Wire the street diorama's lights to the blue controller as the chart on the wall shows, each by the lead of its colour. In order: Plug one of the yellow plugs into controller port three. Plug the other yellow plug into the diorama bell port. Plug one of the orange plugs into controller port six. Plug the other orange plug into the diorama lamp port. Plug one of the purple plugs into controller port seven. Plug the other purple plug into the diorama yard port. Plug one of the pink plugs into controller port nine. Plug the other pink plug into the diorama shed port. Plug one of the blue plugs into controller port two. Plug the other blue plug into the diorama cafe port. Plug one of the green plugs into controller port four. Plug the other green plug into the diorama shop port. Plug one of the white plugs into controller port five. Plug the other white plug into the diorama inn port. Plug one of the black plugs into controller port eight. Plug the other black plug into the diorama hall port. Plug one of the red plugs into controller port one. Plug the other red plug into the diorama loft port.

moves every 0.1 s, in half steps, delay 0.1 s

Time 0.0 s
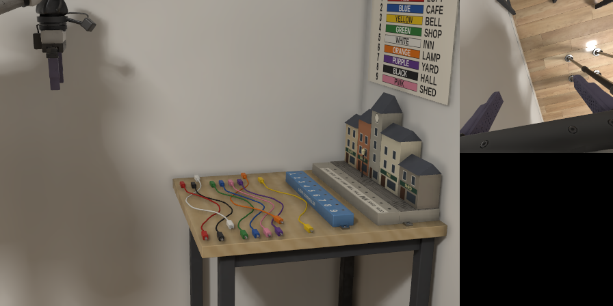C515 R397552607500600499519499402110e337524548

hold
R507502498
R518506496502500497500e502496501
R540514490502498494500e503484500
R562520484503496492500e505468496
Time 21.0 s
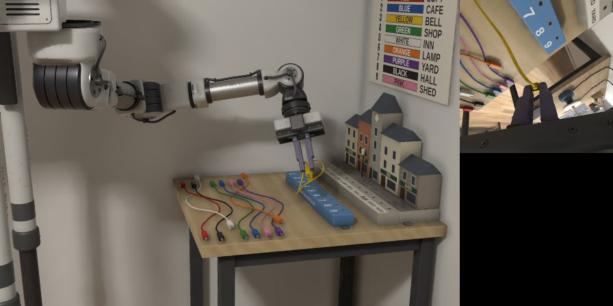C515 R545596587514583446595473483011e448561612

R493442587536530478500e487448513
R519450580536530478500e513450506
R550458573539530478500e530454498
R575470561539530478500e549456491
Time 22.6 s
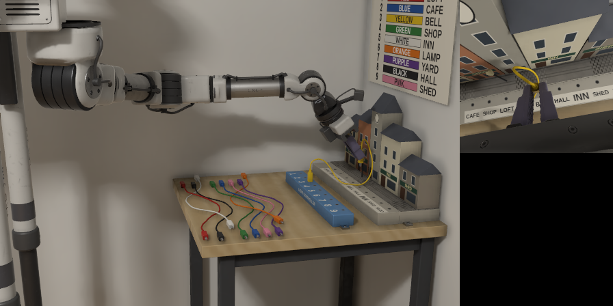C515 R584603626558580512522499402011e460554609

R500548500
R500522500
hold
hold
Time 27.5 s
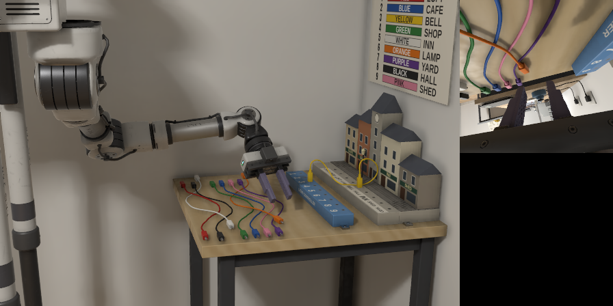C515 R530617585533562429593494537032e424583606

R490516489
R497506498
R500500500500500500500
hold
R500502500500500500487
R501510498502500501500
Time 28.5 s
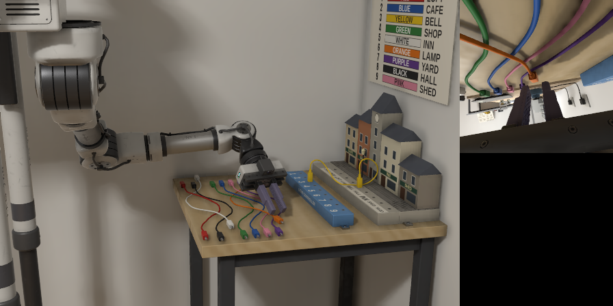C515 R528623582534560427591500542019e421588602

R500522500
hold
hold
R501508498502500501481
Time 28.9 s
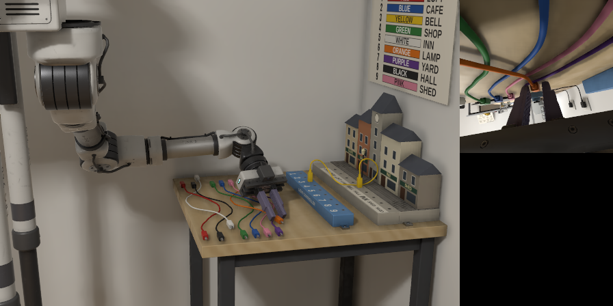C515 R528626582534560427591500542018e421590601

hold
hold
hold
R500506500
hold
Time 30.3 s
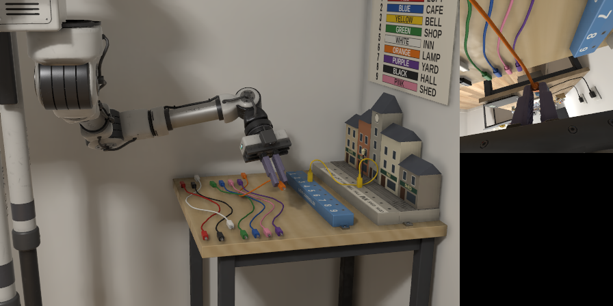C515 R530603582529569434595487528011e424576610

R518388502525522488500e538422525
R519388503526522486500e539420521
R521388502526524486500e539418516
R521388502525524488500e543416511
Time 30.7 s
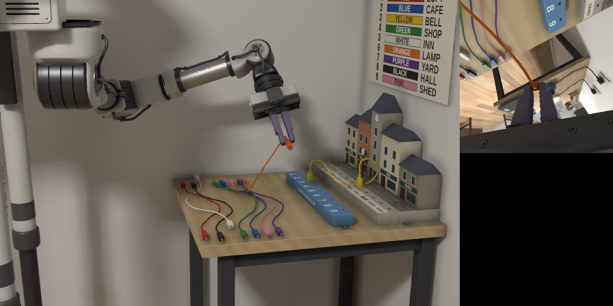C515 R534578583526579444596474508011e432559615

R519386503527522489500e542416506
R518386502528522487500e538416501
R519388500526522486500e534416496
R517388499525522488500e537418491
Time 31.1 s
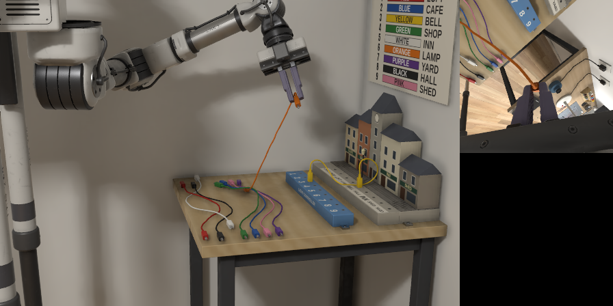C515 R538553584525586456593466485011e442540617

R514390500525522488500e533416486
R512404508528524487500
R512430515528524487500
R514496526525522488500
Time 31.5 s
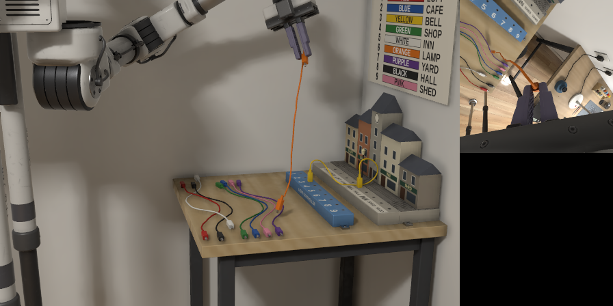C515 R541530584527591469585462463011e448523614

R517562535525522488500
R518596538526522486500e478552515
R518598538526522486500e475548512
R516598537528522487500e472550510
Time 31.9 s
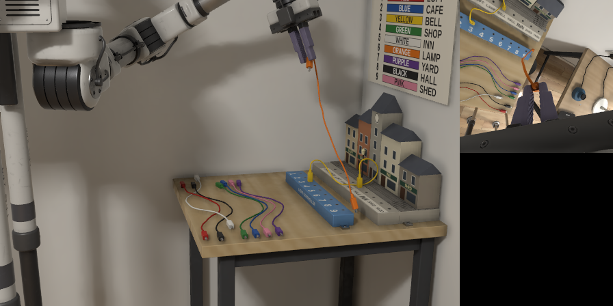C515 R545538591532593481573463442011e448526615

R516598537528522487500e473554509
R517596535525522488500
R515596536525522488500
R515598536528522487500e472552503
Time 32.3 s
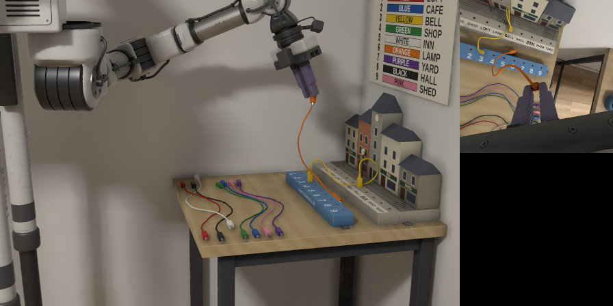C515 R548559599539592493558470424011e443537617

R515596536528522487500e471550500
R516596534526522486500e473556497
R520598532526522486500e477556495
R527600525526522486500e486552493
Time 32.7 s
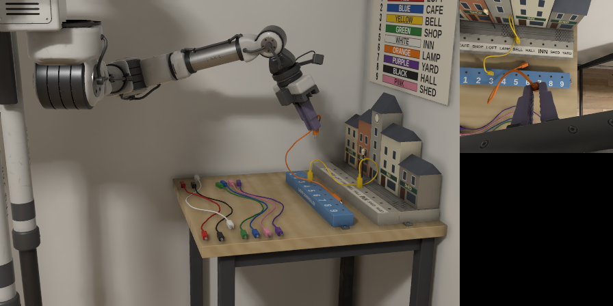C515 R552581606547588504541482411011e437549617

R533598519525522488500
R531594511524520489500
R528586504518516490500
R516566501511508495500e502532489
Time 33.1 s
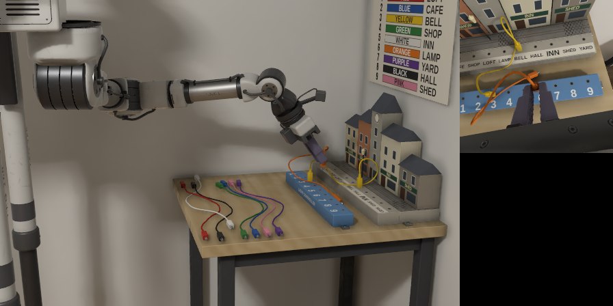C515 R558602610556582511525496403011e435561614

R504544501504502498500e502518494
R500520500
hold
R500500500
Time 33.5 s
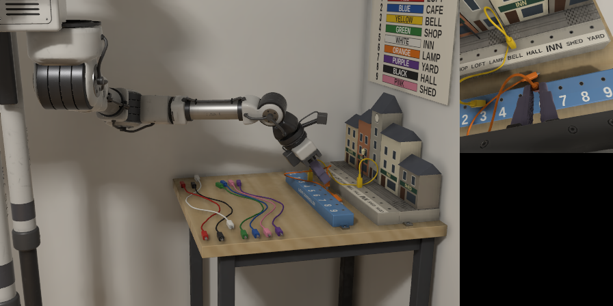C515 R560613610559580513521500402011e435566613

hold
R500498500
R500486500
R500468500
R501442498
R504416498e508452513
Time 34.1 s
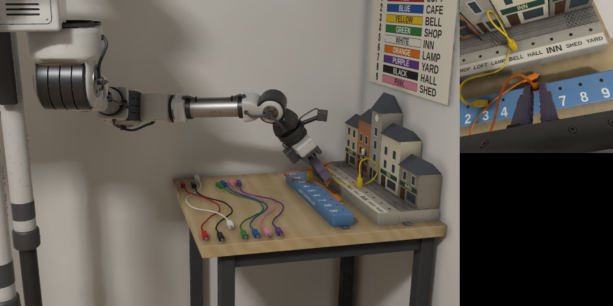C515 R560609610559580513521500402011e436565613

R507400497e515438514
R509390497
R513386494
R513386494e526438505
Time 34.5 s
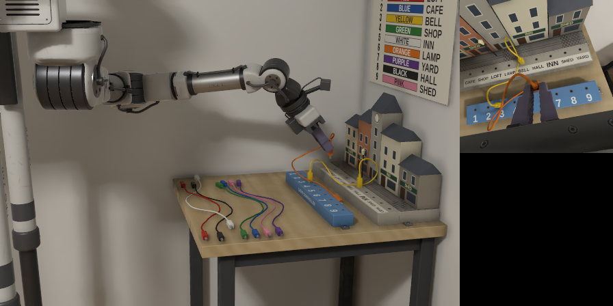C515 R561589610559580513521500402011e438554616

R513388494e525436502
R512388496e526434500
R512388496e527436496
R512390496e529436493
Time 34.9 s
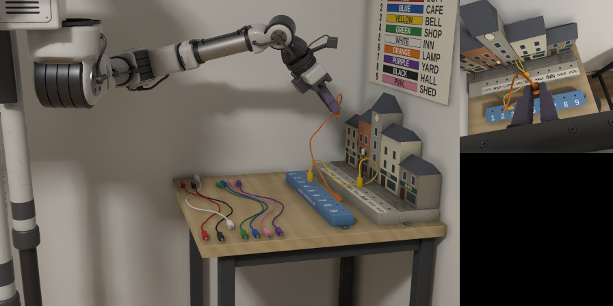C515 R564564609559580513521500402011e443540616

R509390497
R500400500
R484418513500500500500
R464444526
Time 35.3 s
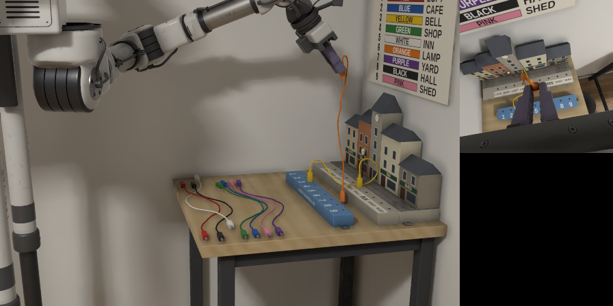C515 R566541608559580513521500402011e448528615

R446470541e453488510
R434490550
R427500553
R427502553
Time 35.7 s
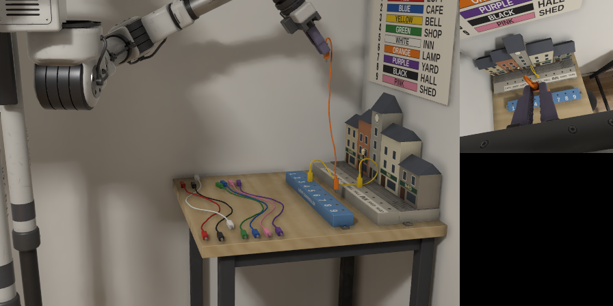C515 R555533616559580513521500402011e440525616

R430500552501500503500e439512505
R430500552e438510503
R428502551e440516501
R428506551e441518499
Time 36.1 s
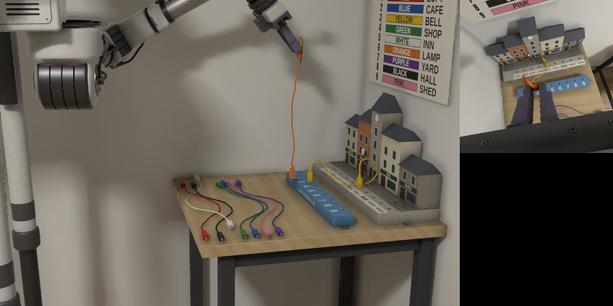C515 R540533627558580513521500402011e426528618

R432520549e440524497
R439540546
R456562534
R476578518
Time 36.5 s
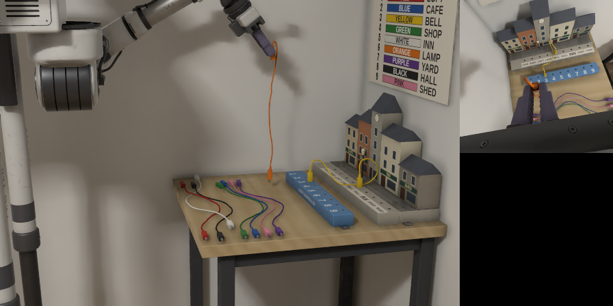C515 R525538638558580512521500402011e413535617

R496588502e476552494
R512590493e487546494
R530588477e505546496
R546590463500498500500e523546498
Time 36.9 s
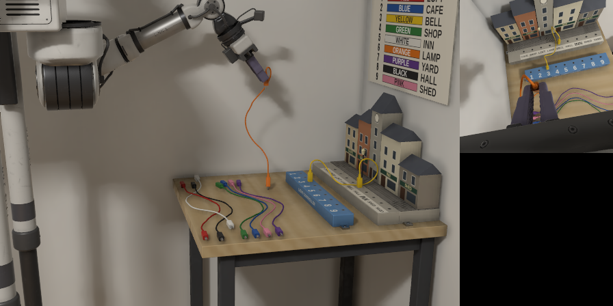C515 R523555640558580512521500402011e408546616

R560588453e536540500
R565588449e542542499
R566588447e545544496
R567588449e549542494
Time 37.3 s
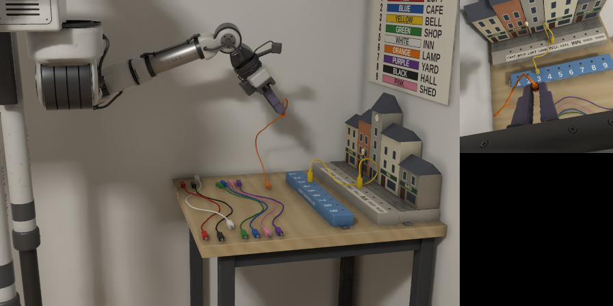C515 R535575630558580513522500402011e415555616

R567588449e553540492
R566586447e554540490
R563576448e555536489
R560564453e554530487
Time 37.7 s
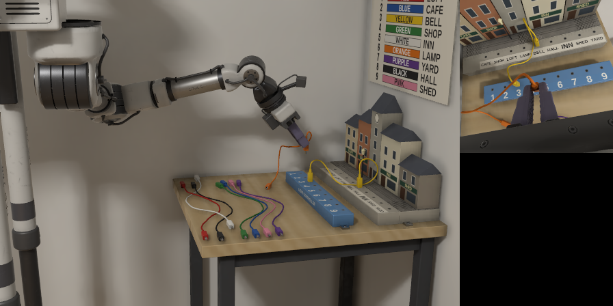C515 R549594619558581513522500402011e427564614

R544554466e541524489
R529546478e524522489
R514540490e510518492
R503536495
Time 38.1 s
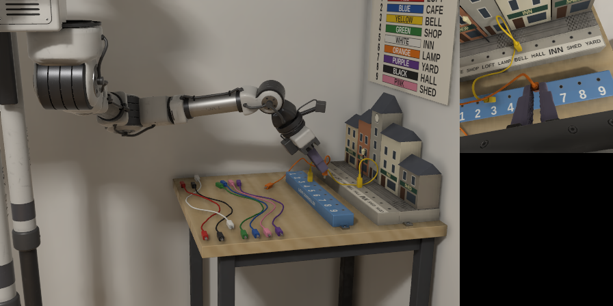C515 R559606611558580513522500402011e436570611

R500526500
R499516502
hold
hold
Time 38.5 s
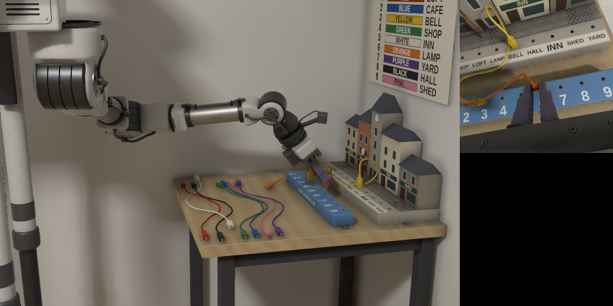C515 R559612610558580513522500402011e436572610

hold
hold
hold
hold
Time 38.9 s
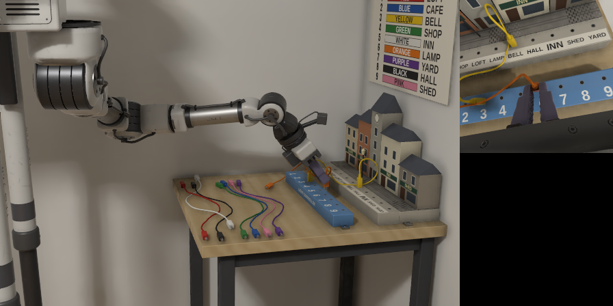C515 R559613610558580513522500402011e436573610

hold
hold
R499508497
R501516496
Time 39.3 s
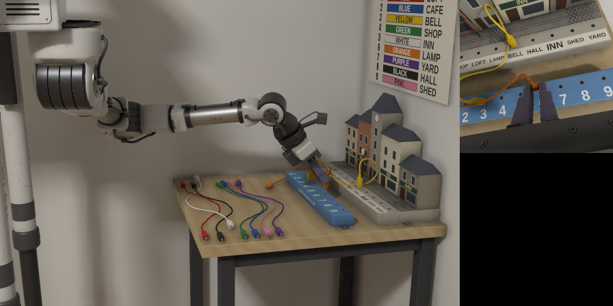C515 R559613610558580513522500402011e436573610

R501520496
R501518498
R500518500
R500522500
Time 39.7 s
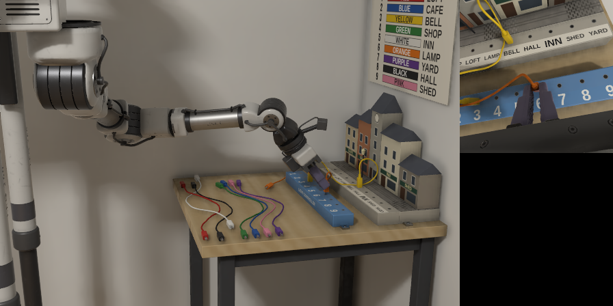C515 R559616609558580513522500402011e435575609

R500528500
R500532500
hold
hold
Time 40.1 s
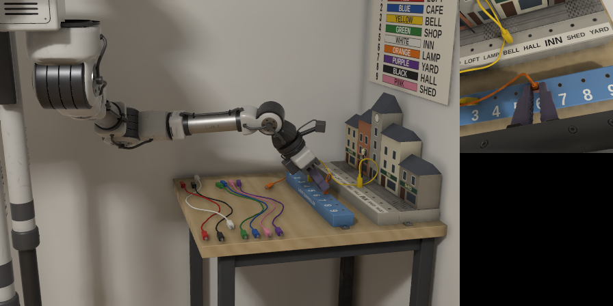C515 R559618610560579514522501402011e435577609

R500522500
hold
hold
R500512500
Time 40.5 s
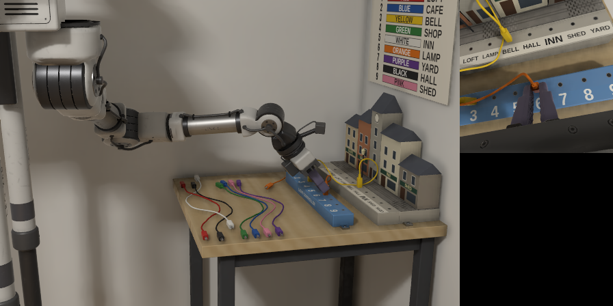C515 R559618610560579514522500402011e435577608

R500502500497500505510
R500500500
hold
hold
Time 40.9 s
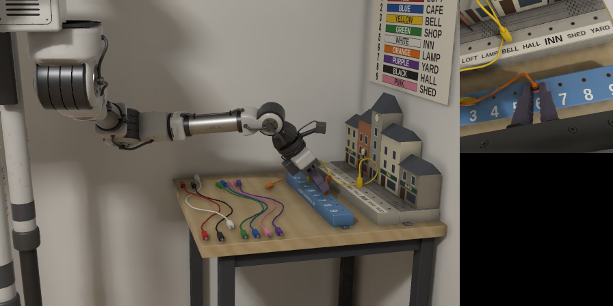C515 R559618610559580513521500402011e435576609

R498496499
R485478497e487486508
R467458495501498503500e475478512
R450442496495490511500e477466516
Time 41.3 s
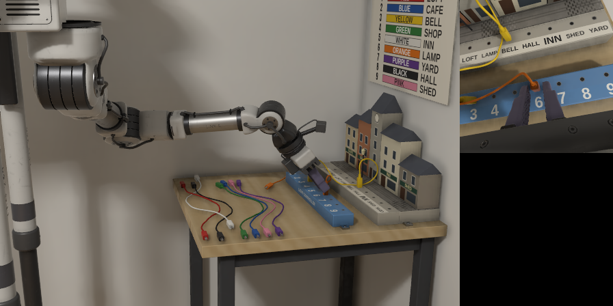C515 R558616609558580512522500402021e434575609

R443436503488482518524e486458517
R443450529481476526500e498452518
R445470557477472531500e509454515
R452488574478468533500e518458512
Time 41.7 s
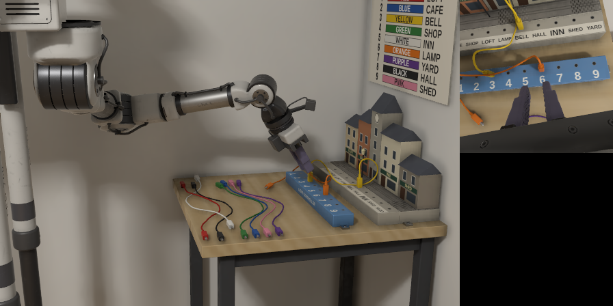C515 R547604611547588512533496406026e431567613

R457500580478468533500e529460510
R462506583478470533500e536462507
R462510583478470533500
R466524578478468533500
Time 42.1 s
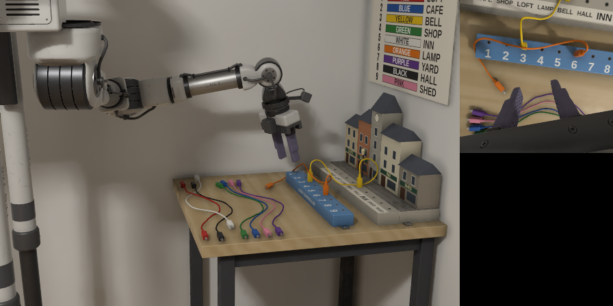C515 R537603628521598505555492417045e436558615

R468542570478468533500
R476556558479472532500
R482562546481474528500
R487552530488482521500
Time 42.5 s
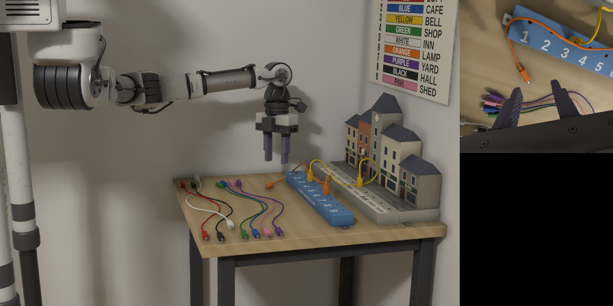C515 R531611643497600490574496433045e449555613

R490536519495490511500
R493518510499496504500
hold
R502502501
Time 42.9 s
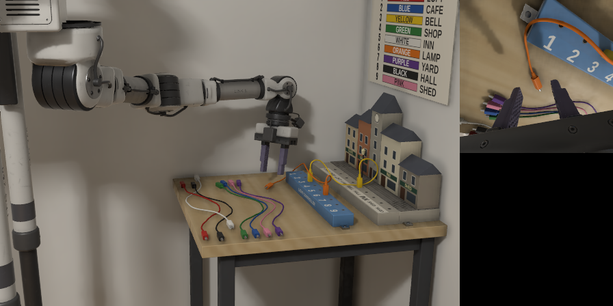C515 R528618648488598484580499441045e459556610

hold
hold
R493508493503488499478
R487518484505480496500e457516515
R489524488504486498500
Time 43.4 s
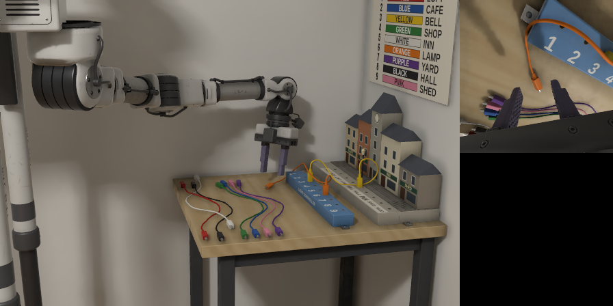C515 R528619647489598485582500443045e457557610

R496528495
R501530498
R502526501
R500514500
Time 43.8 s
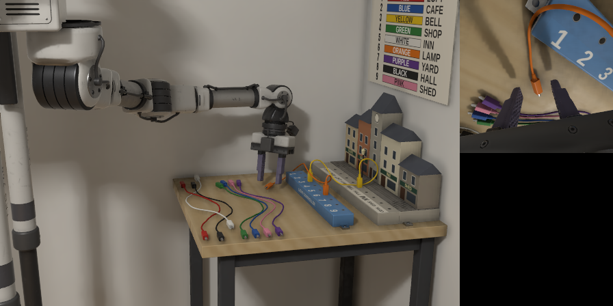C515 R527625646491598485586500448042e453560611

R500506500
hold
hold
R500500500500500500477
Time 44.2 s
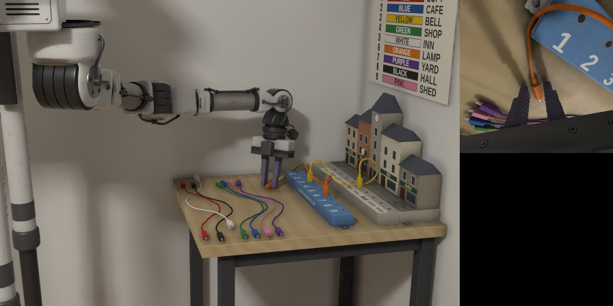C515 R527627646491599486586500448023e454561610

hold
hold
hold
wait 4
R497490501500520500500
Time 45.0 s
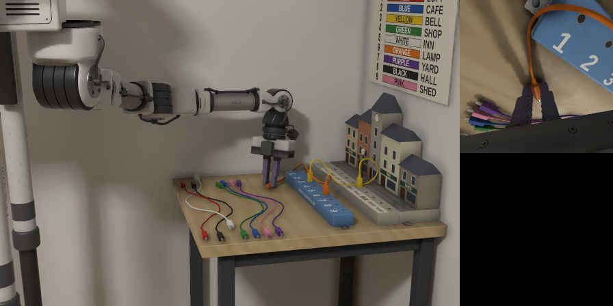C515 R527627646491599486586500448013e454561610

R495482504500542500500
R491482506500566500500
R489488510500582500500e497480505
R487492513500588500500e491482506
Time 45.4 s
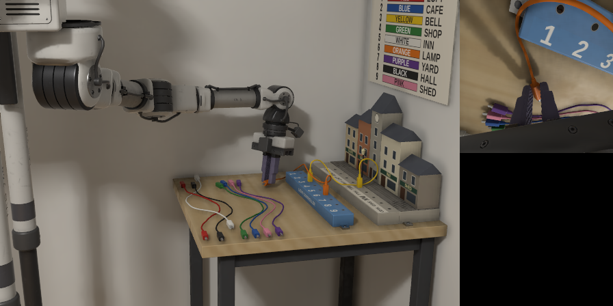C515 R526624647487599489567500426013e454559611

R485494516500588500500e486486507
R485498516500588500500e483490508
R485500516500588500500e477490509
R487500516500590500500e473490509
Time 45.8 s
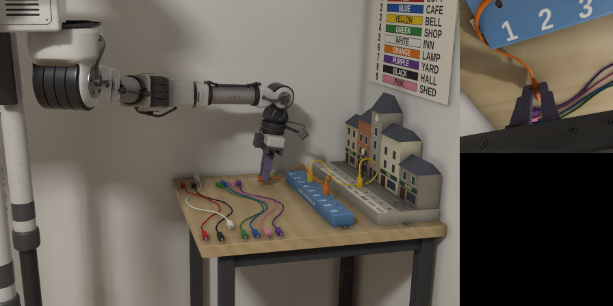C515 R523623650483599498508500400013e451556612

R489500517500590500500e468492508
R491502513500590500500e470492509
R491506513500588500500e468494508
R497508512500588500500e470494506
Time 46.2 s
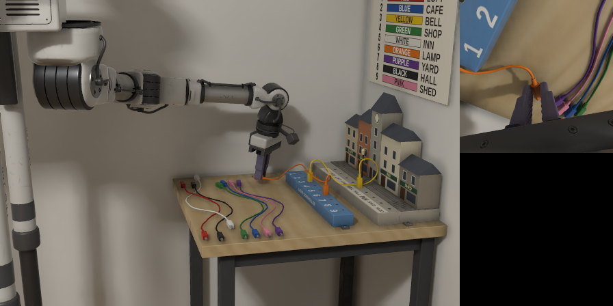C515 R520623653485599509445500417013e446554614

R498510511500586500500
R501514506501568498500
R501516503500544500519
R500512500500522500500
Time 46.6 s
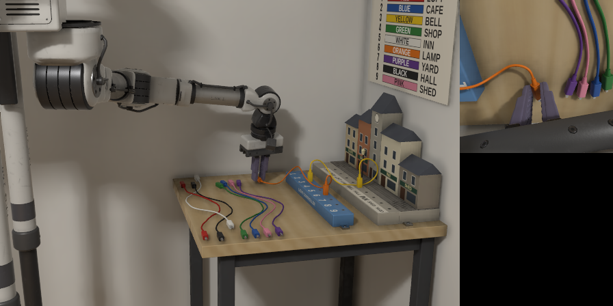C515 R520626655493599516407500462013e440554615

hold
hold
hold
hold
